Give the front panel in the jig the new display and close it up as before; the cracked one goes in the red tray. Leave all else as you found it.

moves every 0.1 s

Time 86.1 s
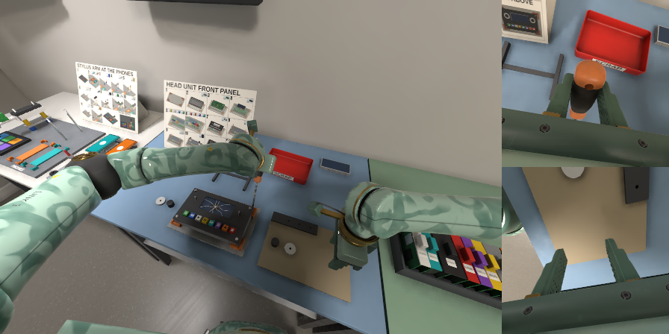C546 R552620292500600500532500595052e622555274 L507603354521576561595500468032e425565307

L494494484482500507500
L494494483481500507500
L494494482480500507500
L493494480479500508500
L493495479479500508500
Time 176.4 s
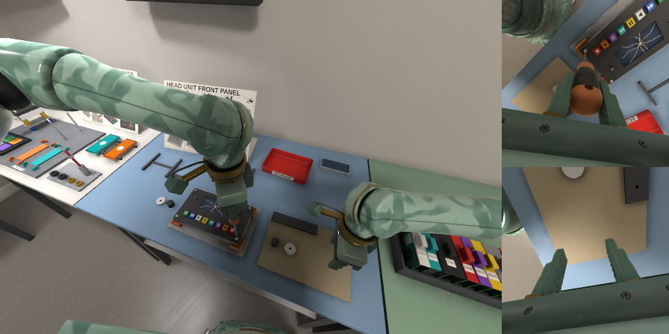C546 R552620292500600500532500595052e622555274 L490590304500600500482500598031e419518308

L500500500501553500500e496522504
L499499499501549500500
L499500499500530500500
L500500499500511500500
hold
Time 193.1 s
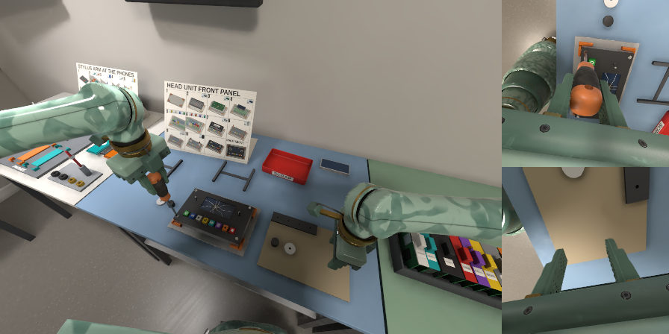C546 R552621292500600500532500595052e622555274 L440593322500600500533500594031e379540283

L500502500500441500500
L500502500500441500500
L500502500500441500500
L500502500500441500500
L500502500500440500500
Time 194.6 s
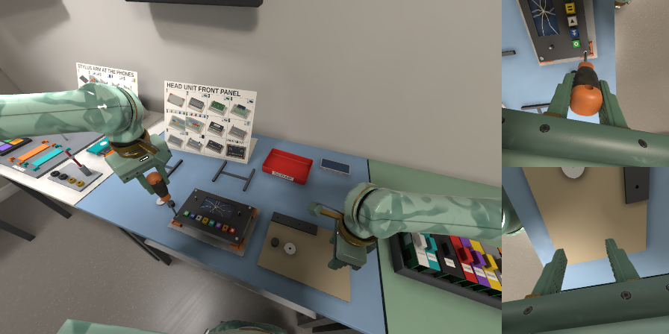C546 R552621292500600500532500595052e622555274 L440593322500600501435500424031e379529282

L500498500499504500500
L500494500499511500500
L500494500500530500500
L500497500501548500500
L500499499500555500500
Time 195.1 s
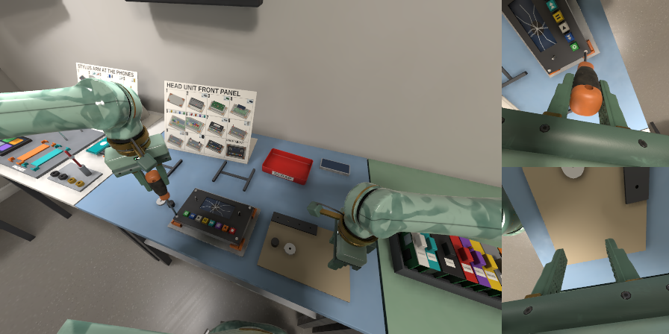C546 R552621292500600500532500595052e622555274 L440591322500600500409500459031e379531282

L499499499500557500500
L500500500500558500500
L500500500500557500500
L500499500500557500500
L500499499501557500500
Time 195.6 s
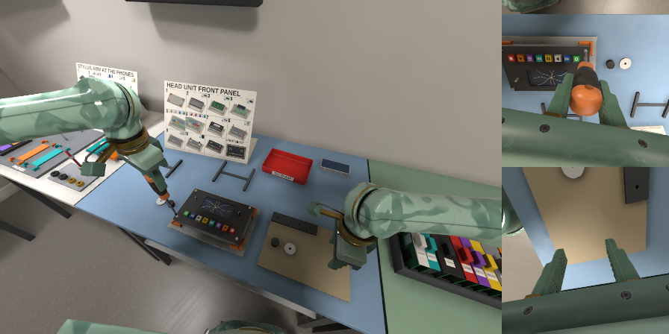C546 R553621292500600500532500595052e622555274 L440591322500600500421501562031e379535282

L500500499501558501500
L500500499500558501500
L501499500500557500500
L500499500500557500500
L500500499500558500500
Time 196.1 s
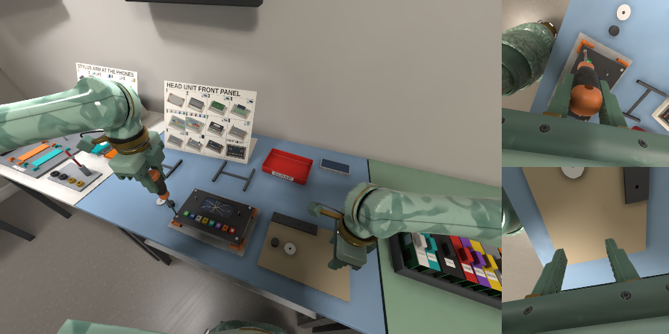C546 R553621292500600500532500595052e622555274 L440591322500600500520500598031e379540283

L500500499501557500500
L500499499501557500500
L500499499500557500500
L500500499500558500500
L499500500500558500500
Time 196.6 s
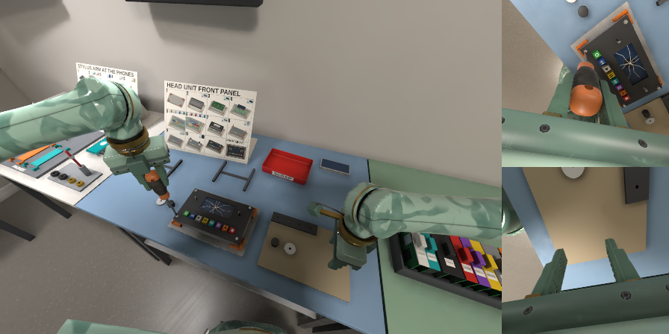C546 R552621292500600500532500595052e622555274 L440591321500600500596500527031e379545283

L499499500500558500500
L500499499500557500500
L500500499501557500500
L500501499501553500500
L500503500500533500500
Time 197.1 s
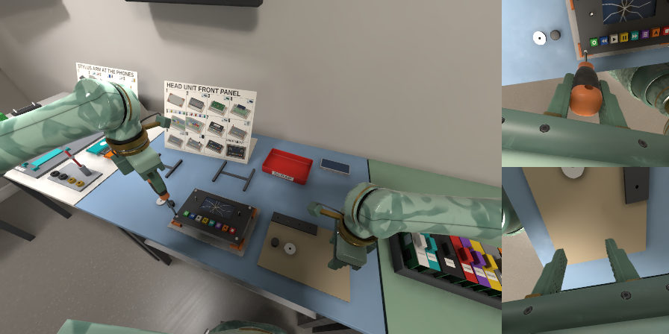C546 R552621292500600500532500595052e622555274 L440592321500600500569500427031e380550282

L500506500500507500500
L500505500500477500500
L500503499500453500500
L500503499500443500500
L500502500499441500500
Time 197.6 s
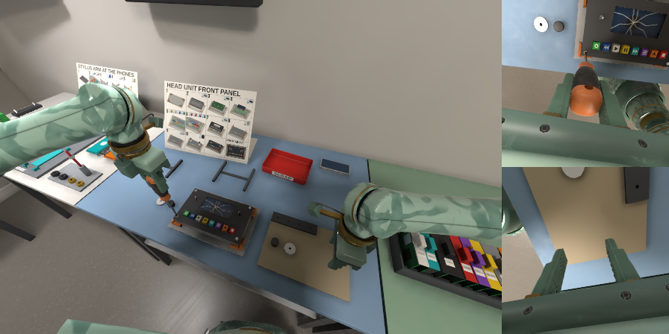C546 R552621292500600500532500595052e622555274 L440593321500600500595500468031e379548282

L501502500499441500500
L501502500500441500500
L500502499500441499500
L500502500500441499500
L501502500500441499500
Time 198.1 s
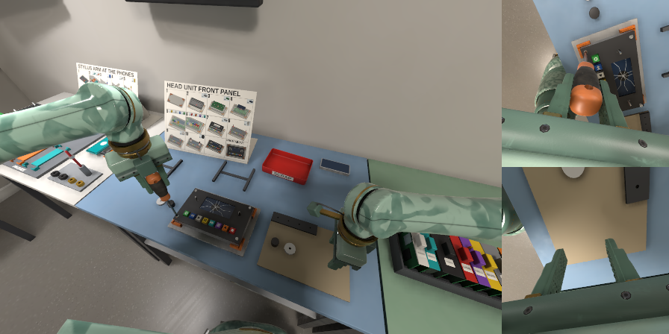C546 R552621292500600500532500595052e622555274 L440593322500600500570500571031e379543283

L501502500500441500500
L500502500500441499500
L500502500500441499500
L500502500500441499500
L500502501500441499500
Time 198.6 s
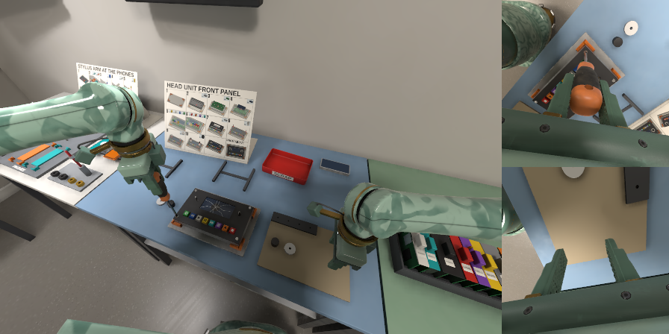C546 R552621292500600500532500595052e622555274 L440593322500600500467500594031e379539283

L500502500500440500500
L500502500500440500500
L500502500500441499500
L500502500500440499500
L500502499500440500500
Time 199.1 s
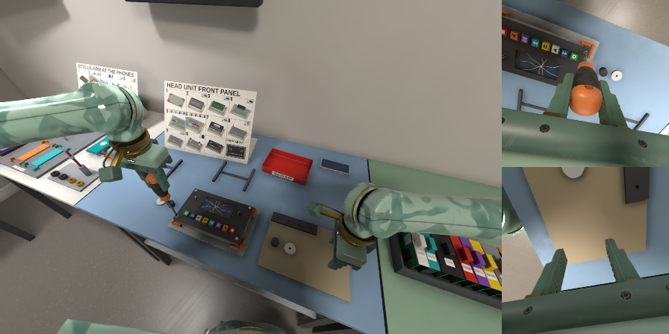C546 R552621292500600500532500595052e622555274 L440593322500600500401500510031e379535283

L500502499500441500500e500489499
L500502499500441499500
L500502499500445499500
L500502500500465499500
L500502500499487500500
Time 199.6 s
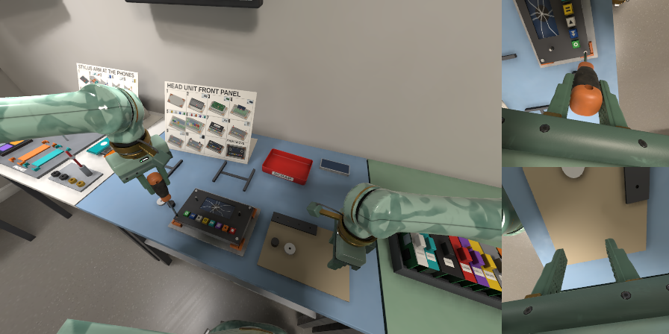C546 R553622292500600500532500595052e622556274 L440593322500600500434500425031e379531283

hold
hold
L500498499500504499500
L500494499500511499500
L500494500500529500500
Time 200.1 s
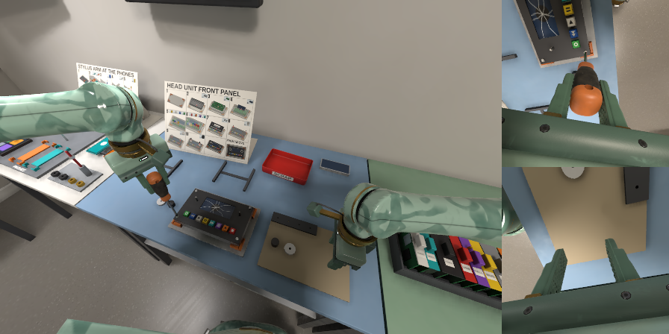C546 R553621292500600500532500595052e622556274 L440592322500600500429500429031e379531282

L500497500500548500500
L500499500500556500500
L499499500500557500500
L500499499500558500500
L500500499501558500500
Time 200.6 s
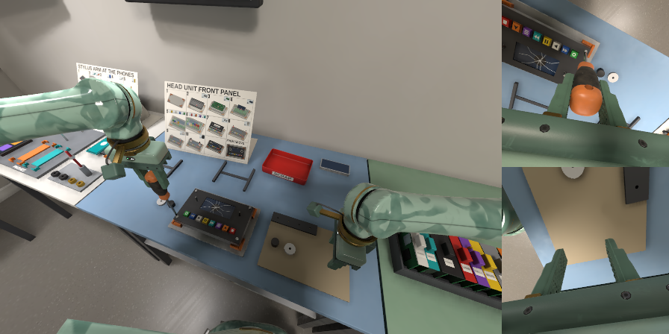C546 R553621292500600500532500595052e622556274 L440592322500600500403500522031e379535282

L500500500501558500500
L500500500500557501500
L501499499500557501500
L501499499501558500500
L500500500501558500500
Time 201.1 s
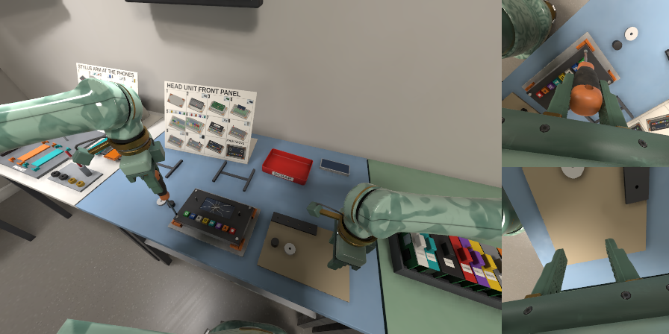C546 R552621292500600500532500595052e622556274 L440592322500600500476500597031e379539283

L499500500500557500500
L500499499500558500500
L500499499500557500500
L500500499500557500500
L500500499501558500500
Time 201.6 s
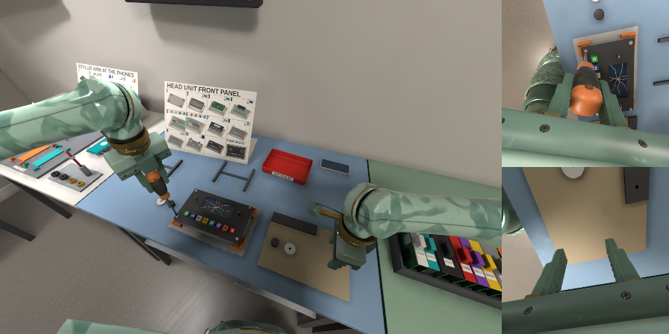C546 R553621292500600500532500595052e622556274 L440592322500600499576500565031e379544283

L500499500501558500500
L500499500500557500500
L500499499500558500500
L500500499501557500500
L499500499501558500500
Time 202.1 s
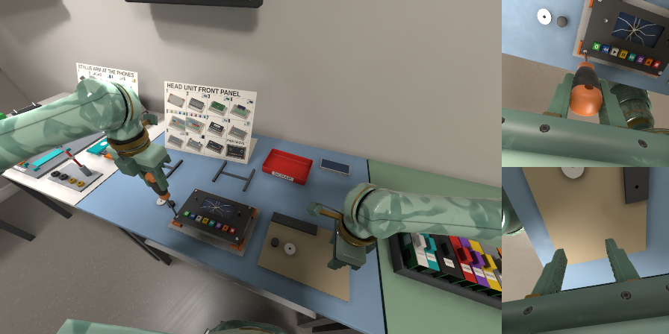C546 R553621292500600500532500595052e622556274 L440592321500600500592500462031e380549283

L499500499500554500500
L500503500500533500500
L500506500500507500500
L500505500500477500500
L500503499500453500500
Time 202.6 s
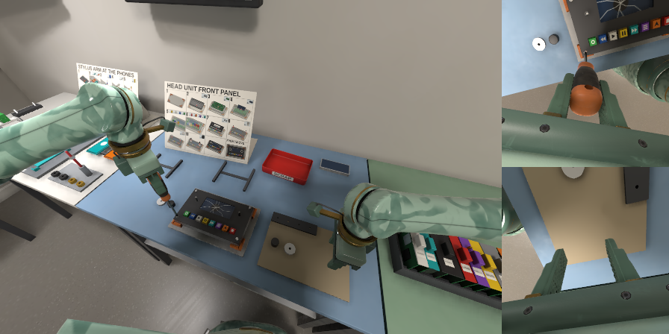C546 R553621292500600500532500595052e622556274 L440593322500600500573500432031e380552283

L500502499499443500500
L501502500499441500500
L501502500499441500500
L501502499500441500500
L500502499500441499500
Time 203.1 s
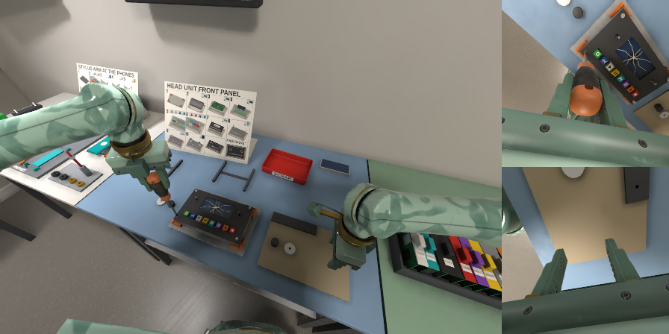C546 R552622292500600500532500595052e622556274 L440593322500600500594500534031e379546283

L500502500500441499500
L501502500500440499500
L501502500500440500500
L500502500500441499500
L500502500500441499500
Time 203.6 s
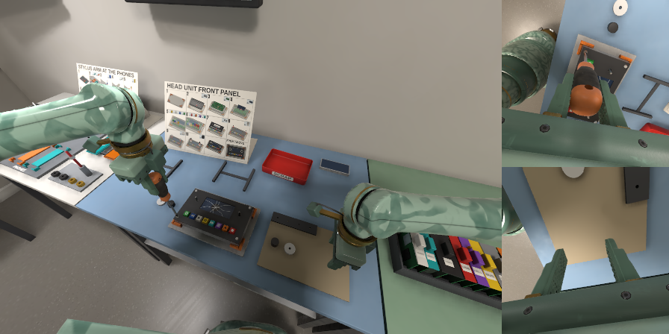C546 R552622292500600500532500595052e621556274 L440593322500600500511500599031e379542283

L500502500500440499500
L500502500500441499500
L500502500500441499500
L500502500500441499500
L500502500500441499500
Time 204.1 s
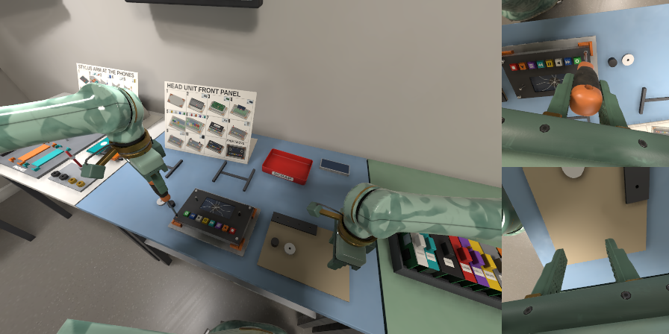C546 R552621292500600500532500595052e622556274 L440593322500600500415500553031e379537283

L500502500500440500500
L500502500500440500500
L500502500500441499500
L500502499500441499500
L500502499500445499500
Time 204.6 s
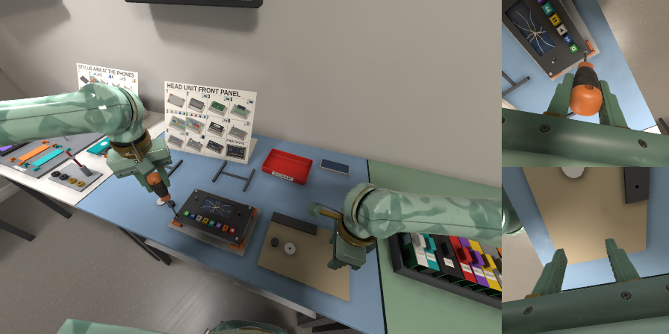C546 R553621292500600500532500595052e622556274 L440593322500600500415500447031e379533283

L500502499500465499500
hold
hold
hold
L500498500499503500500
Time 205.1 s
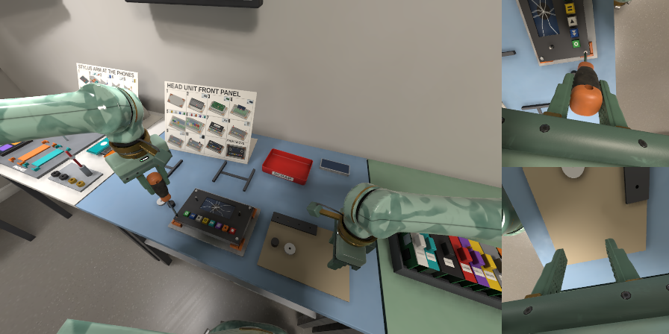C546 R553621292500600500532500595052e622556274 L440593322500600501435500424031e379532283

L500494500499510500500
L500494500500529500500
L500497500501548500500
L500499499500556500500
L500499500500557500500
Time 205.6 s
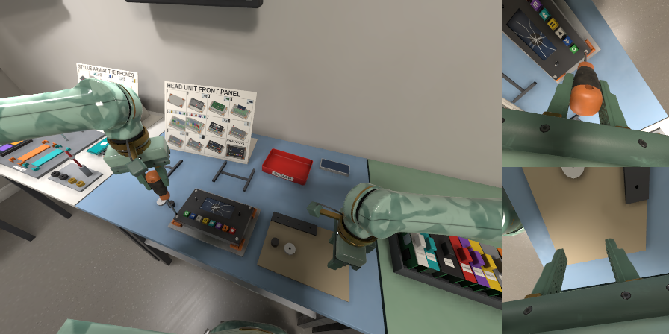C546 R553621292500600500532500595052e622556274 L440592322500600500402500479031e379534282

L500500500500557500500
L500500499500557500500
L500499499500557500500
L500499500501558501500
L500500500501558500500
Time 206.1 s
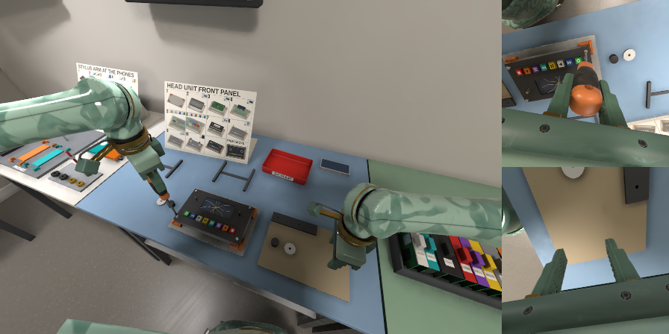C546 R553621292500600500532500595052e622556274 L440591322500600500437500577031e379539283

L500500499500558500500
L500500499500557501500
L501499499501558500500
L500499499500557500500
L499500499500557500500
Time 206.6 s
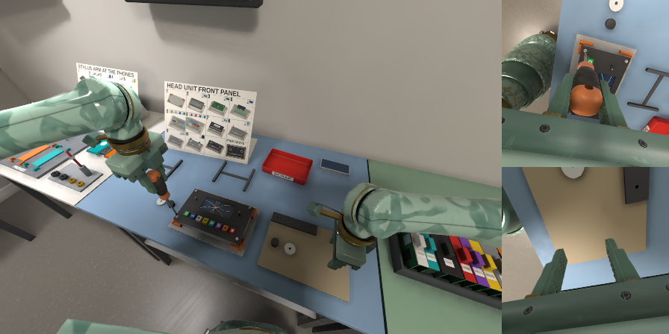C546 R553621292500600500532500595052e622556274 L440591322500600500541500591031e379543283

L500500500500557500500
L500500500501557500500
L500499499501557500500
L500499499500557500500
L500499499500558500500
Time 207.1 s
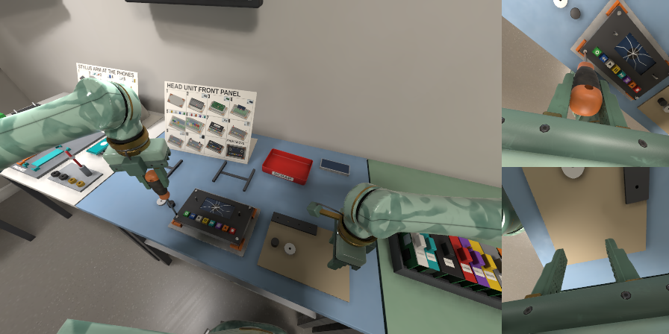C546 R553621292500600500532500595052e622556274 L440592321500600500600500506031e380548283

L500500500500558500500
L499500500501558500500
L499500499501553500500
L500503499500533500500
L500506500500507500500
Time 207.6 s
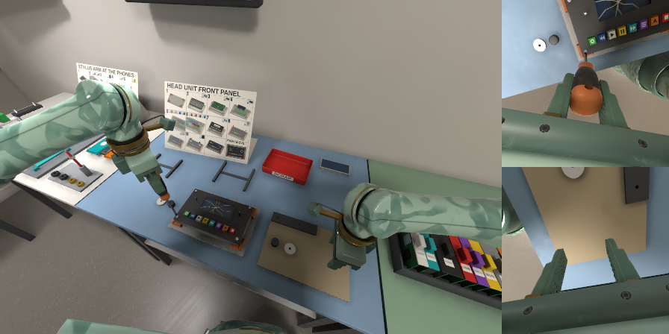C546 R553621292500600500532500595052e622556274 L440592321500600500563500422031e381554283

L500505500500477500500
L501503499500453500500
L501503500499442500500
L500502500499440500500
L500502499500441500500
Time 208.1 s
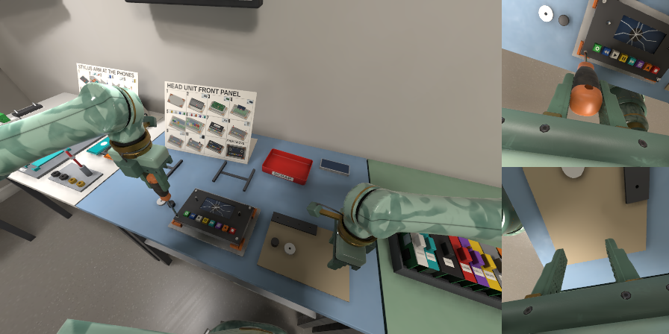C546 R552622292500600500532500595052e622556274 L440593322500600500599500490031e380550283

L500502499500440500500
L500502500500440499500
L500502500500440499500
L501502500500440500500
L501502500500440500500
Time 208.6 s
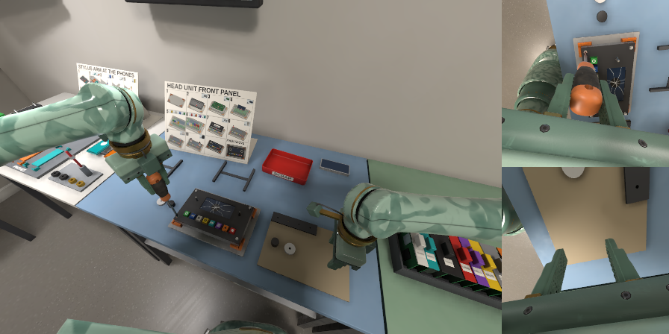C546 R553622292500600500532500595052e622556274 L440593322499600500552500586031e379544283

L500502500500441499500
L500502500500441499500
L500502500500441499500
L500502500500440499500
L500502500500440499500
